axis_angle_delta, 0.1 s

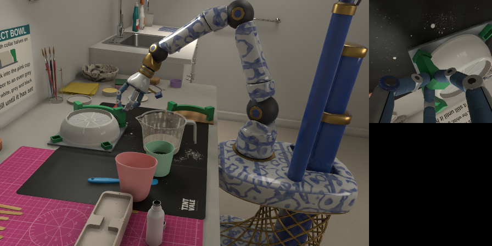R 571 -36 82, 43 32 -85, 55 65 52, 12, tips 0 -10 143, 14 7 144, -15 6 145. Base. Camera 294 1059 549, 3 -91 -41, -99 -8 10

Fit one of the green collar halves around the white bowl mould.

position: 0.0 0.0 -0.5; rotation: -0.07 -0.98 0.16 0.3; gripper: 2.2; thumb: 0.0 0.1 0.0; index: -3.8 -1.0 -3.1; middle: 3.9 -0.8 -3.1
base: 0.0 0.0 0.0
